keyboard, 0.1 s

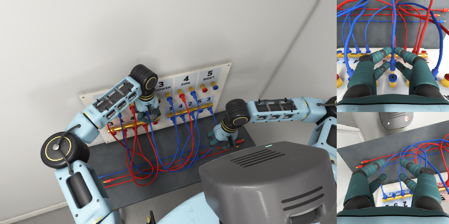R 212 729 358, -7 100 -1, -99 -7 -10, 28, tips 19 -22 131, 19 22 131, -19 22 131, -19 -22 131. L -76 659 444, -1 100 0, -96 -1 -30, 2, tips 18 9 132, 19 -9 132, -19 -12 131, -19 12 131. Base. Camera 970, 1 82 58, 100 -1 0

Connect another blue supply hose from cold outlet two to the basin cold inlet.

R> x1 L> a2 w6 x2
